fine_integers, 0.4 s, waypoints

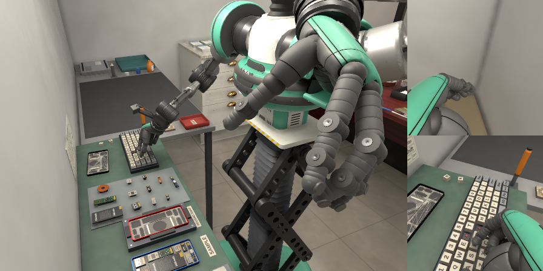R 385 -266 53, 45 9 -89, -5 -99 -12, 23, tips 15 20 124, 15 72 125, 6 44 74, -10 40 66, -22 39 59. L 376 497 500, 73 6 -68, 4 -100 -5, 96, tips 15 12 123, 21 -106 124, 4 -106 125, -13 -107 122, -28 -104 102. Base. Camera 504 666 626, -33 -81 -49, -92 38 -2
38510,-26586,5335,-29537,1189,-6902,2334,1465,1967,12434,1517,7233,12525,634,4368,7407,-950,4023,6563,-2168,3911,5911,37598,49664,50028,-28289,-279,-12289,9600,1505,1197,12309,2112,-10564,12424,395,-10618,12530,-1256,-10691,12154,-2815,-10439,10221,0,0,0

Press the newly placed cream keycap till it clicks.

38294,-26825,3918,-29514,1179,-6892,2203,1493,2145,12408,1503,7178,12519,602,4379,7401,-951,4027,6572,-2154,3904,5909,37629,49662,50016,-28291,-278,-12284,9600,1503,1195,12310,2112,-10562,12425,394,-10615,12531,-1257,-10692,12153,-2816,-10438,10222,-2,5,2
